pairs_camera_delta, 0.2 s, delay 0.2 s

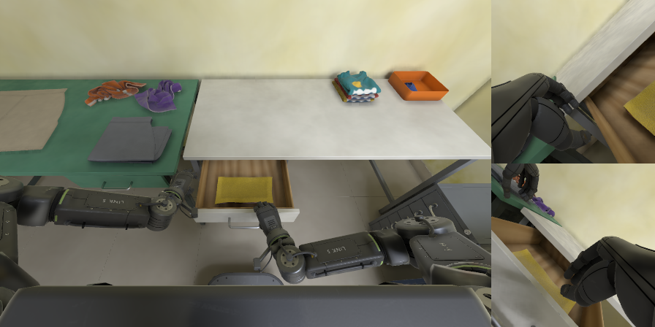R 42 168 618, -17 7 98, -28 -96 2, 7, tips 12 29 104, 17 49 105, 4 49 105, -11 50 102, -23 51 92. L -191 73 671, 5 20 98, -12 97 -19, 34, tips 12 -16 105, 17 -63 105, 3 -62 105, -10 -63 102, -24 -65 92. Base. Head 0 54. Camera 1410, 0 -58 -81

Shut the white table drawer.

R: position x=-24 y=+28 z=+9 rotation rx=+5.6 ry=-1.3 rz=+1.5 grip=+1 thumb thumb_x=+0 thumb_y=+0 thumb_z=+0 index index_x=+0 index_y=+0 index_z=+0 middle middle_x=+0 middle_y=+0 middle_z=+0 ring ring_x=+0 ring_y=+0 ring_z=-1 little little_x=+0 little_y=+0 little_z=+0 | L: position x=-7 y=+16 z=-8 rotation rx=+0.7 ry=+1.8 rz=+1.9 thumb thumb_x=+0 thumb_y=+0 thumb_z=+0 index index_x=+0 index_y=+0 index_z=+0 middle middle_x=+0 middle_y=+0 middle_z=+0 ring ring_x=+0 ring_y=+0 ring_z=+0 little little_x=+0 little_y=+1 little_z=+1
